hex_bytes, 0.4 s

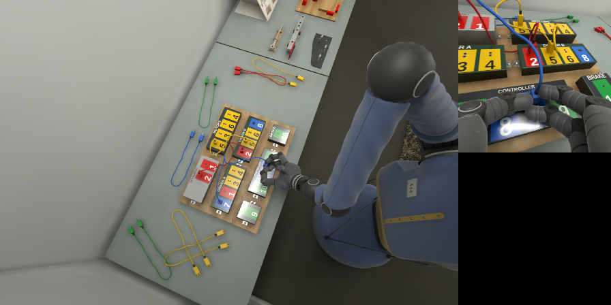R 100 1097 309, -53 66 53, 63 -11 77, 0, tips 0 -14 160, 15 14 163, -15 -3 156. Base. Camera 2005, -5 95 32, 100 5 0

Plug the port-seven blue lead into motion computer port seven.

800800800800800800DDD80065C8A98009A888F80098D869800800800
